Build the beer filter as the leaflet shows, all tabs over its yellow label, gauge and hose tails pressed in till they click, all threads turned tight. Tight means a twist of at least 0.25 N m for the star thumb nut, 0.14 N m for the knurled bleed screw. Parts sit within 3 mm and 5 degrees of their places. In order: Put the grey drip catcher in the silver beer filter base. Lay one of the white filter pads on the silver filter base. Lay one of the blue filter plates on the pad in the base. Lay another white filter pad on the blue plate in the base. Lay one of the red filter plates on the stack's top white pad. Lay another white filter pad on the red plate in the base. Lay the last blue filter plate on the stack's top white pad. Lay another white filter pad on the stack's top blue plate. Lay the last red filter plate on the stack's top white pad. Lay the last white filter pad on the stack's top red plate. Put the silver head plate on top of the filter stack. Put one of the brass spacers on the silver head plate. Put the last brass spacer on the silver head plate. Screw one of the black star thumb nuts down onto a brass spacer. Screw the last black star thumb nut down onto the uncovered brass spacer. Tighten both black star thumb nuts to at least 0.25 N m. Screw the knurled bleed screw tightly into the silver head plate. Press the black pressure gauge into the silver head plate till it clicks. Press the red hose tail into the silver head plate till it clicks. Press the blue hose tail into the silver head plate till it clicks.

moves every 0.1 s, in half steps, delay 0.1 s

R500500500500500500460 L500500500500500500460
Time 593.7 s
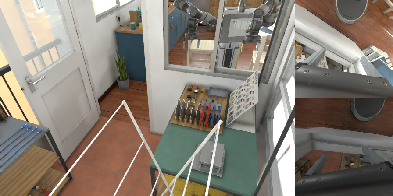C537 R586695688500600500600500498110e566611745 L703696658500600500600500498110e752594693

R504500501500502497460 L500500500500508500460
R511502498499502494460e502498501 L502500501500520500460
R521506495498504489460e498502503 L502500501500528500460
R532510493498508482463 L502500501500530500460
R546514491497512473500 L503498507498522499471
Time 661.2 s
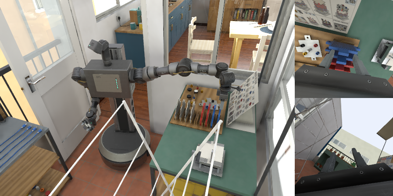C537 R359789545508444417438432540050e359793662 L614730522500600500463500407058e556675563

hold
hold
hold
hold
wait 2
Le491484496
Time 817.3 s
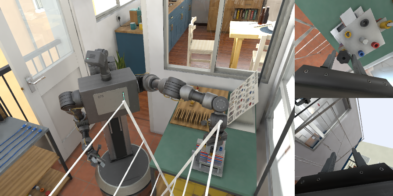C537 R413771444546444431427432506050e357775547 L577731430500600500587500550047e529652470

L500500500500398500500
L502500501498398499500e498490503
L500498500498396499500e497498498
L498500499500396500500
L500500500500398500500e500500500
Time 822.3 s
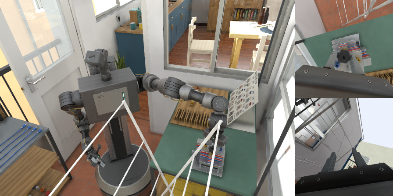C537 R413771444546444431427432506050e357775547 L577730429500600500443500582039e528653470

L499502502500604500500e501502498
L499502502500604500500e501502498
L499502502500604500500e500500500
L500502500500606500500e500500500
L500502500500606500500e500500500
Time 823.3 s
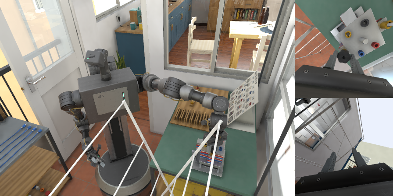C537 R413771444546444431427432506050e357775547 L577730429500600500596500527039e529654469

hold
L499500502500502500500
hold
hold
L500500500500478500510
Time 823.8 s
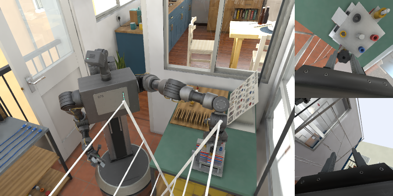C537 R413771444546444430427432506050e357775547 L577730429500600500599500510039e529655469

L500500500500454500508
L500500500500428500500
L500500500500406500500e495476511
L500500500500398500500
L497498500500398500500
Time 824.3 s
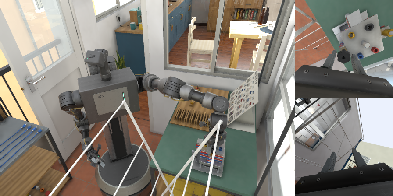C537 R413771444546444430427432506050e357775547 L577731429500600500576500565047e529651471

L500498500500398500500e498492503
L500500500500398500500e500502497
L501502498500396500500
L500500500500396500500e499498502
L499498502500396500500e498502499
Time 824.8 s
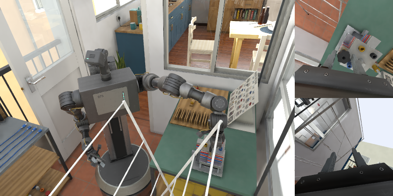C537 R413771444546444430427432506050e357774547 L577731429500600500499500600047e528650471

L500500500500398500500e500504497
L500500500500398500500e500500500
L500500500500396500500e500502500
L500500500500396500500
L500500500500396500500e500500500
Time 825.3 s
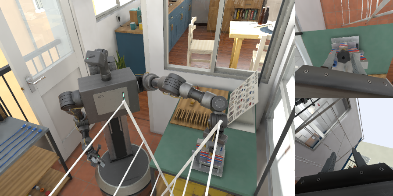C537 R413771444546444431427432506050e357775547 L577731429500600500412500548047e528650472

L500500500500396500500e500502497
L500500500500398500500e500502497
L500500500500396500500e501502498
L500500500500396500500e500500500
L500500500500396500500e500500500
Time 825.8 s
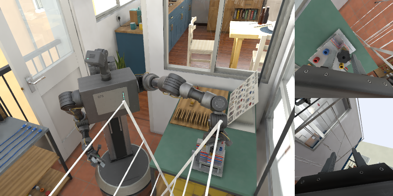C537 R413771444546444430427432506050e357775547 L577731429500600500407500463047e528650471

L500500500500396500500e500500500
L500500500500396500500e500498500
L500498500500398500500e502498501
L500498500500396500500e500502500
L499500502500398500500e498500499
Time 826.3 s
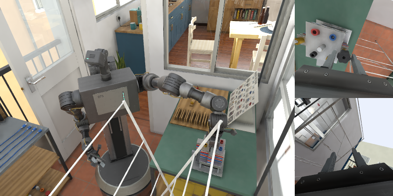C537 R413771444546444430427432506050e357775547 L577731429500600500479500402047e528650471

L500500500502398501500e500502500
L500500500502396501500
L500500500500398500500
L500498500500400500500
L499498502500412500500
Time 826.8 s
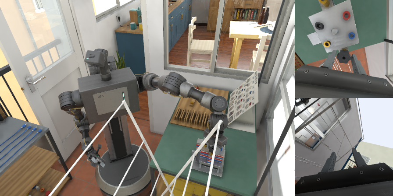C537 R413771444546444430427432506050e357775547 L577731429500600500575500433047e529647473

L499500502500436500493
L498500499500476500500e498502499
L500500500500518500500
L498500499500560500493
L498500499500590500500
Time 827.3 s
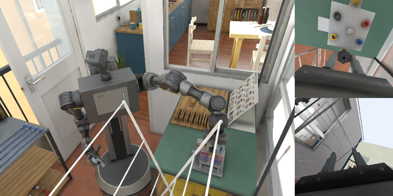C537 R413771444546444431427432506050e357775547 L577731430500600500591500459040e529646474

L498500499500604500500
L498500499500606500500
L497500500500606500493
L497500500500604500504
L497500500500604500500e497512493
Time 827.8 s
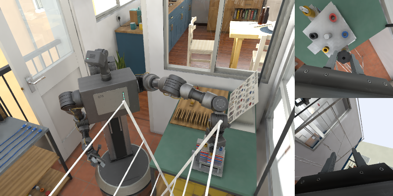C537 R413771444546444430427432506050e357775547 L577731429500600500513500401039e529653470

L497500500500604500500e497502498
L497500500500604500500e496498499
L497500500500604500500e496498499
L496500502500606500500
L496500502500606500500e497500498
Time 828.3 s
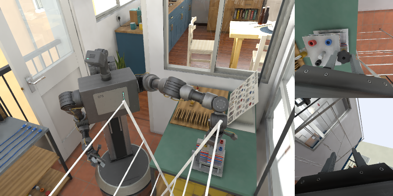C537 R413771444546444430427432506050e357775547 L577731429500600500432500427039e529653470

L496500502500604500500e502494501
L498500503500604500500e500498500
L498500503500604500500e501500498
L499500502500606500500e502498501
L499500502500604500500e502498501
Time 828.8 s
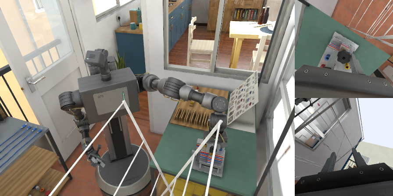C537 R413771444546444430427432506050e357775547 L577731429500600500401500517039e528653469

L499500502500604500500e503500500
L499500502500606500500e503500500
L500500503500604500500e502498501
L500500503500604500500e502500501
L500500503500604500500e503502500
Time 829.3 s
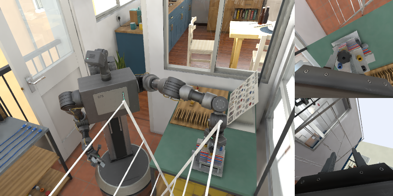C537 R413771444546444430427432506050e357775547 L577731429500600500460500591039e528653470

L502500501500606500500e502500501
L500500500500606500500e500500500
L500500500500606500500e500500500
L500500500500604500500e500500500
L500500500500604500500
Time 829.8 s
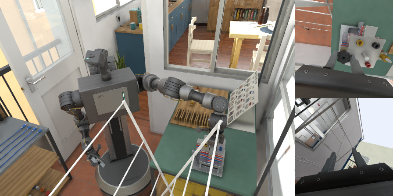C537 R413771444546444431427432506050e357775547 L577731430500600500562500578039e528653470

L500500500500602500500e498504499
L500500500500588500500
L500500500500566500500
L500500500500538500500
hold
